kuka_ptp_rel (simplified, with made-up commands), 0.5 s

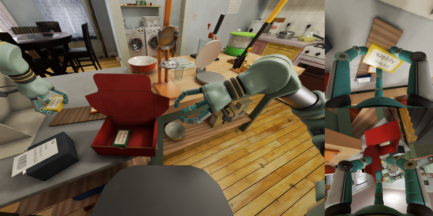R joints 79 52 -51 131 -95 77 109, 384 -69 1021, 11 77 -62, -66 52 53, 39, tips 0 -28 147, 24 14 147, -24 14 147. L joints 121 69 -109 92 -126 112 49, 490 502 957, 18 12 -98, 41 89 18, 59, tips 0 38 146, 32 -19 146, -33 -18 146. Torso joints 243. Base. Head 0 42. Camera 108 1 1285, 74 0 -67, 0 -100 0

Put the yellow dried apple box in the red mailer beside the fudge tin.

R: PTP_REL {A1 -0.02, A2 0.00, A3 -0.01, A4 -0.04, A5 0.01, A6 0.00, A7 -0.05}
R: GRIP(39.6)
L: PTP_REL {A1 2.45, A2 2.45, A3 3.02, A4 17.39, A5 5.16, A6 10.70, A7 8.82}
L: GRIP(44.8)
